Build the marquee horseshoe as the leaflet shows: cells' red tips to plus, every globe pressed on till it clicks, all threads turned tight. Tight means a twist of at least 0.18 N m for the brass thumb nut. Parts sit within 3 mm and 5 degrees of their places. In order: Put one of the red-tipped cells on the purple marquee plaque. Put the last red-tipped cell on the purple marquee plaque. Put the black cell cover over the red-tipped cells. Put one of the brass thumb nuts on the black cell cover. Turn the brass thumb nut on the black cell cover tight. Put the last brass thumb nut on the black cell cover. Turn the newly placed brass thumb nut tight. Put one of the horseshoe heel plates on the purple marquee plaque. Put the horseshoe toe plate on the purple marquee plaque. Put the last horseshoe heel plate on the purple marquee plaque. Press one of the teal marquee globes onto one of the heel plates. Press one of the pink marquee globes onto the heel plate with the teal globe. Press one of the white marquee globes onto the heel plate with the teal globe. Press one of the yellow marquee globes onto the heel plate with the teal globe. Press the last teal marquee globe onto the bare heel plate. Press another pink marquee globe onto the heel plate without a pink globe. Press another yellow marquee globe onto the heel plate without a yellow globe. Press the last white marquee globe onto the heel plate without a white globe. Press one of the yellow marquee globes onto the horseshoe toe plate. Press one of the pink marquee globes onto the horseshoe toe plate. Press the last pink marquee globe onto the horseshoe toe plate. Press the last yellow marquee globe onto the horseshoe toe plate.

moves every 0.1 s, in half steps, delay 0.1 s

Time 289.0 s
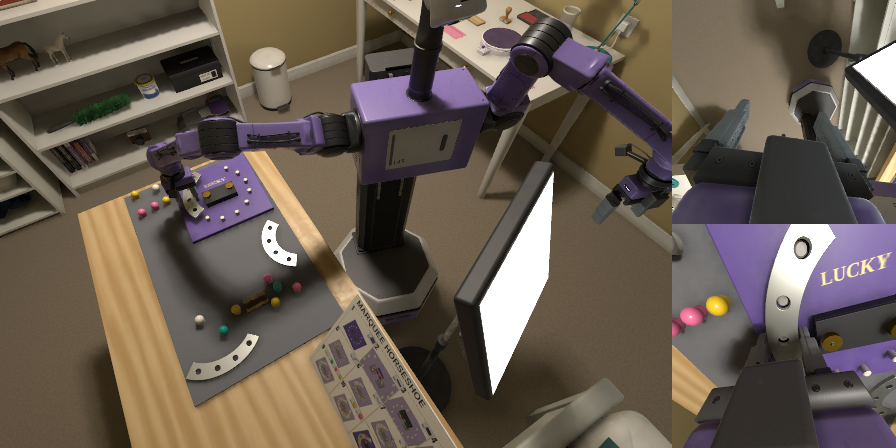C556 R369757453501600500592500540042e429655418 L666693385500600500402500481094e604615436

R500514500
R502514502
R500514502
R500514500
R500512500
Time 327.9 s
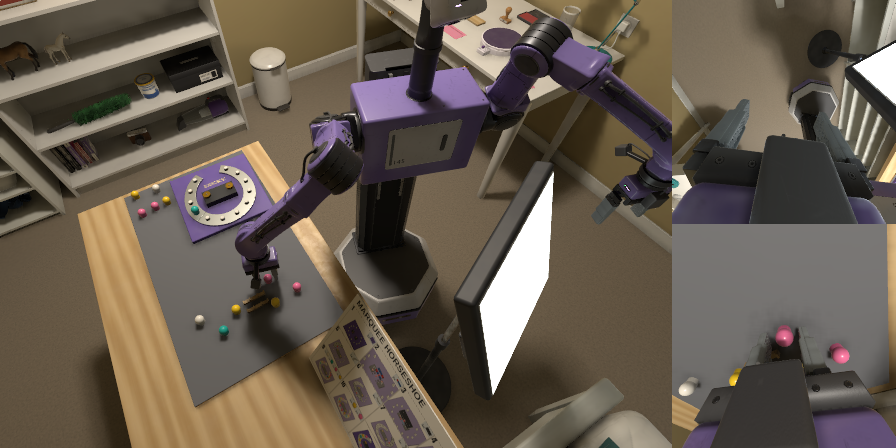C556 R442761380500600500597500523041e497642382 L666693385500600500402500481094e604615436

hold
hold
hold
R500500500502500500460
hold
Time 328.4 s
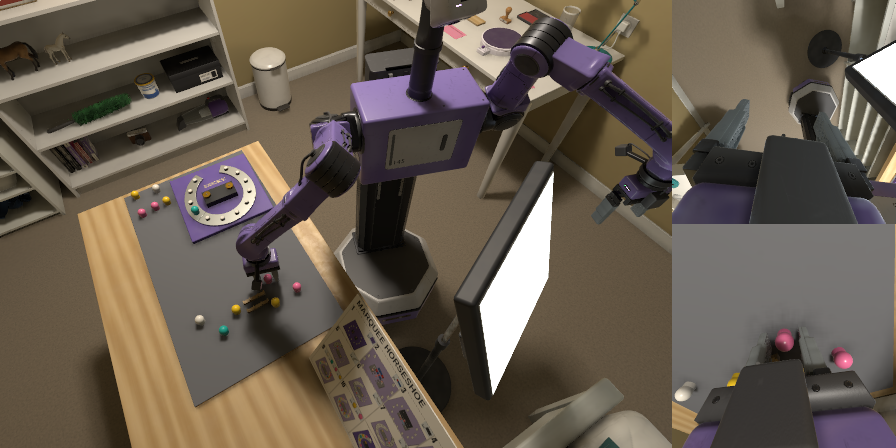C556 R442763380500600500597500523041e496643382 L666693385500600500402500481094e604615436

hold
hold
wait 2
R500488500
R500470502e518486509
R497440505e527472520
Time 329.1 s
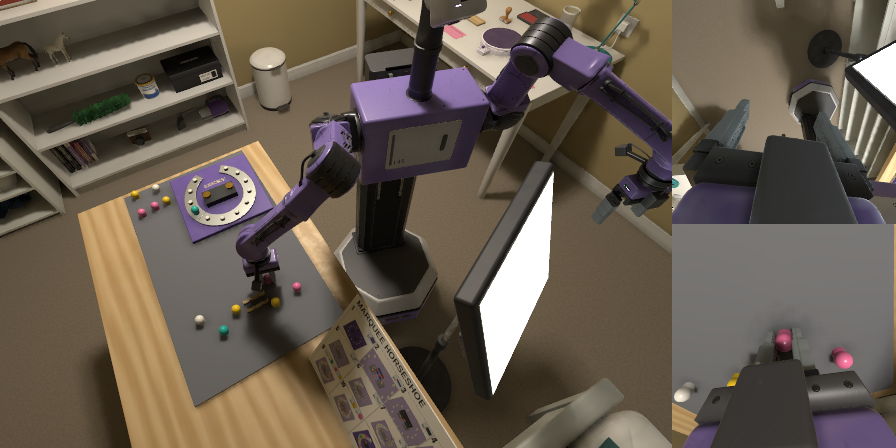C556 R442762380500600500597500523024e496643382 L666693385500600500402500481094e604615436

R492416511e533458531
R474408530500500500500e517454534
R453416552e494460527
R432442575e460472516
R417468591e430484507
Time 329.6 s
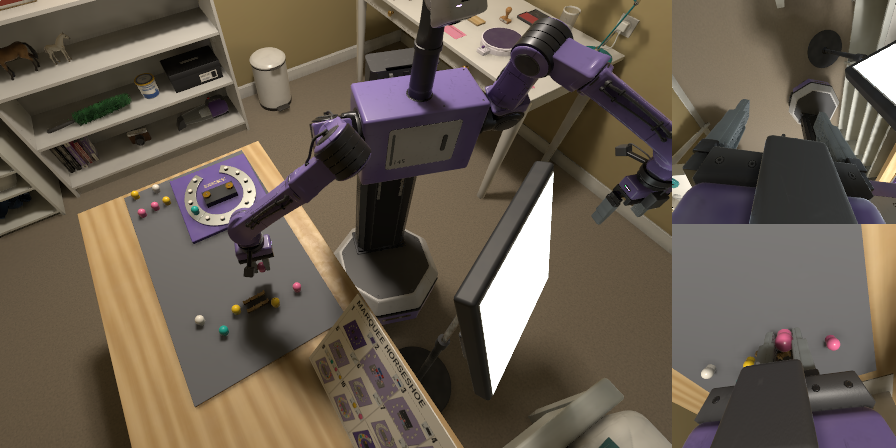C556 R439747384500600500597500523024e500636387 L666694385500600500402500481094e604615436

R410488601e411496503
R406496603e401502503
R406498603e398508505
R407500605e395512512
R407500605e394516518
